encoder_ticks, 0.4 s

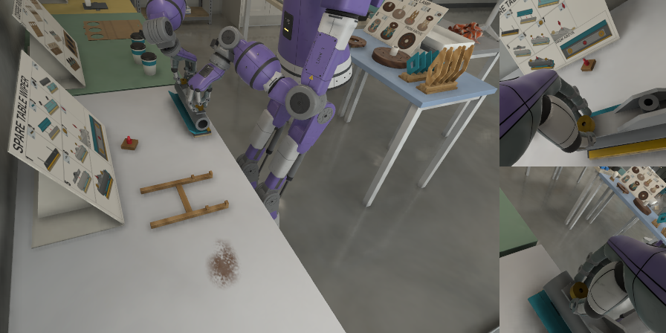R joints 72 37 -92 94 86 -103 -145, 318 -186 874, 0 0 -100, -90 -43 0, 23, tips 15 28 124, 24 65 126, 7 65 125, -10 40 66. L joints 22 11 -60 116 -22 -102 71, 317 -7 874, 0 0 -100, -96 -29 0, 23, tips 15 -27 124, 24 -65 126, 6 -65 126, -10 -40 66. Torso joints 522. Base. Camera 615 851 1428, -39 -64 -66, -90 43 11
2871,2464,1003,3118,3025,872,403,23,15,28,124,24,65,126,7,65,125,-10,40,66,2297,2174,1361,3367,1796,888,2857,23,15,-27,124,24,-65,126,6,-65,126,-10,-40,66,522,0,0,2048

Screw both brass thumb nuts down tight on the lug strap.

2860,2474,1025,3104,3050,886,449,4,17,44,119,23,56,123,6,58,122,-10,40,61,2304,2206,1355,3387,1833,930,2813,4,16,-44,120,23,-57,123,6,-57,122,-10,-40,61,522,0,0,2048
